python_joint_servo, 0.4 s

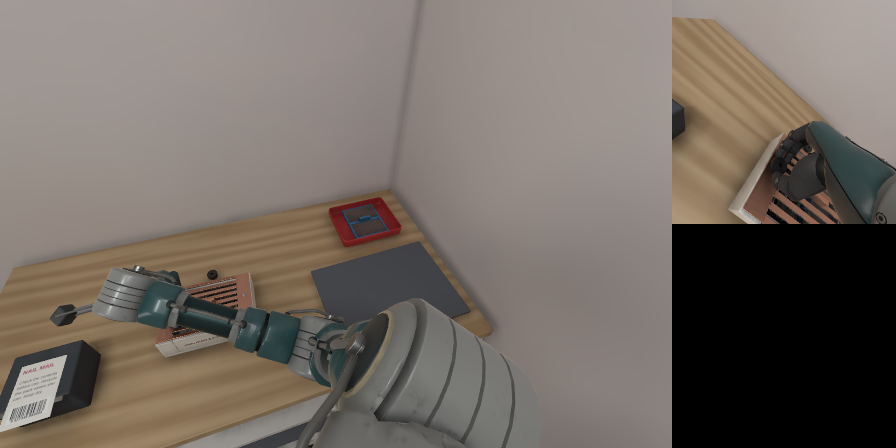R joints 24 20 -18 95 -5 -91 55, 585 -240 82, 0 1 -100, 74 -67 -1, 18, tips 15 30 124, 24 65 125, 7 63 125, -10 42 56, -22 41 51. Torso joints 746. Base. Head -64 44. Camera 87 -78 692, 31 -65 -69, -90 -43 0
arm.servo_j([0.413, 0.343, -0.306, 1.657, -0.090, -1.596, 0.964])
arm.gripper.move(0.018)
arm.move_thumb(0.015, 0.030, 0.124)
arm.move_index(0.024, 0.065, 0.125)
arm.move_middle(0.007, 0.063, 0.125)
arm.move_ring(-0.010, 0.042, 0.056)
arm.move_little(-0.022, 0.041, 0.051)
torso.move(0.746)
base.move(0.000, 0.000, 0.000)
head.move(-1.125, 0.764)

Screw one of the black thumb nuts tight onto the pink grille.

arm.servo_j([0.542, 0.165, -0.291, 1.435, -0.384, -1.885, 1.406])
arm.gripper.move(0.004)
arm.move_thumb(0.017, 0.044, 0.120)
arm.move_index(0.023, 0.059, 0.123)
arm.move_middle(0.006, 0.058, 0.123)
arm.move_ring(-0.011, 0.042, 0.056)
arm.move_little(-0.022, 0.042, 0.050)
